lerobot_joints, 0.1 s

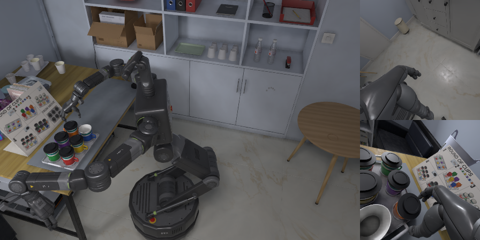R joints 87 50 -83 105 61 -63 42, 548 -179 897, 0 0 -100, 95 31 0, 72, tips 15 3 124, 23 90 126, 6 90 125, -10 42 61, -22 39 56. L joints 108 58 -104 60 84 -108 150, 496 553 941, 25 -9 -97, 83 -49 26, 93, tips 15 7 124, 24 -101 126, 6 -101 126, -10 -41 66, -22 -39 59. Torso joints 238. Base. Camera -85 1235 2094, -3 -75 -66, -100 5 -1
{"right_j1.pos": 87.0, "right_j2.pos": 50.2, "right_j3.pos": -83.1, "right_j4.pos": 105.3, "right_j5.pos": 60.8, "right_j6.pos": -62.8, "right_j7.pos": 42.3, "right_grip.pos": 75, "right_thumb_x.pos": 14.6, "right_thumb_y.pos": 2.9, "right_thumb_z.pos": 124.4, "right_index_x.pos": 23.4, "right_index_y.pos": 90.4, "right_index_z.pos": 125.8, "right_middle_x.pos": 6.3, "right_middle_y.pos": 90.2, "right_middle_z.pos": 125.2, "right_ring_x.pos": -10.0, "right_ring_y.pos": 42.0, "right_ring_z.pos": 61.3, "right_little_x.pos": -21.6, "right_little_y.pos": 39.5, "right_little_z.pos": 55.9, "left_j1.pos": 108.0, "left_j2.pos": 58.2, "left_j3.pos": -103.9, "left_j4.pos": 60.4, "left_j5.pos": 83.7, "left_j6.pos": -108.4, "left_j7.pos": 149.7, "left_grip.pos": 97, "left_thumb_x.pos": 15.0, "left_thumb_y.pos": 7.4, "left_thumb_z.pos": 124.5, "left_index_x.pos": 23.9, "left_index_y.pos": -100.8, "left_index_z.pos": 125.6, "left_middle_x.pos": 6.4, "left_middle_y.pos": -100.7, "left_middle_z.pos": 125.6, "left_ring_x.pos": -9.9, "left_ring_y.pos": -40.6, "left_ring_z.pos": 65.7, "left_little_x.pos": -21.7, "left_little_y.pos": -39.4, "left_little_z.pos": 59.2, "t1.pos": 237.7, "forward.pos": 0.0, "left.pos": 0.0, "turn_left.pos": 0.0}

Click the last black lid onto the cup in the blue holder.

{"right_j1.pos": 85.5, "right_j2.pos": 59.5, "right_j3.pos": -82.1, "right_j4.pos": 112.6, "right_j5.pos": 60.3, "right_j6.pos": -62.9, "right_j7.pos": 43.6, "right_grip.pos": 78, "right_thumb_x.pos": 14.6, "right_thumb_y.pos": 1.8, "right_thumb_z.pos": 124.4, "right_index_x.pos": 23.4, "right_index_y.pos": 91.1, "right_index_z.pos": 125.7, "right_middle_x.pos": 6.2, "right_middle_y.pos": 90.9, "right_middle_z.pos": 125.1, "right_ring_x.pos": -9.6, "right_ring_y.pos": 40.3, "right_ring_z.pos": 64.3, "right_little_x.pos": -21.0, "right_little_y.pos": 38.9, "right_little_z.pos": 57.6, "left_j1.pos": 108.0, "left_j2.pos": 58.2, "left_j3.pos": -103.9, "left_j4.pos": 60.3, "left_j5.pos": 83.7, "left_j6.pos": -108.4, "left_j7.pos": 149.7, "left_grip.pos": 97, "left_thumb_x.pos": 15.0, "left_thumb_y.pos": 7.4, "left_thumb_z.pos": 124.6, "left_index_x.pos": 23.9, "left_index_y.pos": -100.8, "left_index_z.pos": 125.6, "left_middle_x.pos": 6.3, "left_middle_y.pos": -100.9, "left_middle_z.pos": 125.6, "left_ring_x.pos": -9.9, "left_ring_y.pos": -40.6, "left_ring_z.pos": 65.8, "left_little_x.pos": -21.5, "left_little_y.pos": -39.4, "left_little_z.pos": 59.3, "t1.pos": 237.7, "forward.pos": 0.0, "left.pos": 0.0, "turn_left.pos": 0.0}
